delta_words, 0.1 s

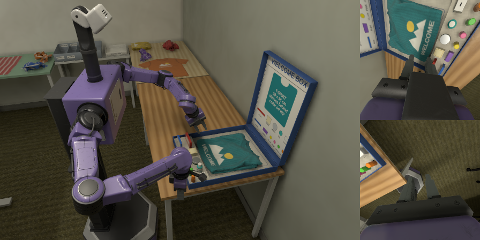R 2 854 631, 0 100 0, -10 0 -99, 30. L 113 813 1018, 38 91 14, -88 41 -26, 32. Base. Camera 1056, 0 59 80, 100 0 0

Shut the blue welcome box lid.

R right 0 L right 24 up 41 away 32 tipaway 3 ccw 1 tipright 8 B500500500
